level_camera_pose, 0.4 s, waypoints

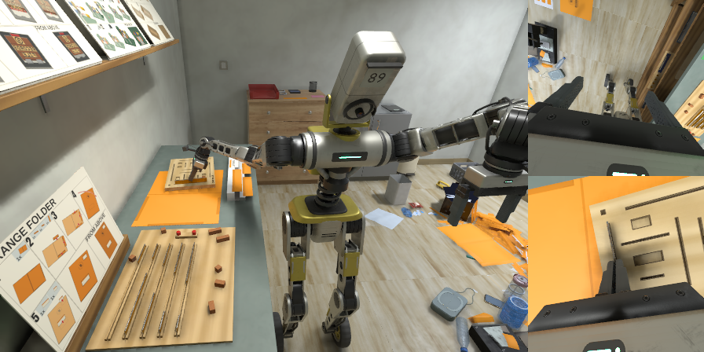R -360 710 1268, -45 89 -10, -19 1 98, 3. L 483 377 511, 0 100 0, -99 0 -13, 110. Base. Camera 1603, 1 48 88, 100 -2 0
R410677567455589490481501598003 L621594378500600500401500487110 B500500500

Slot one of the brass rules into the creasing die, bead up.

R409678566454588490481501598000
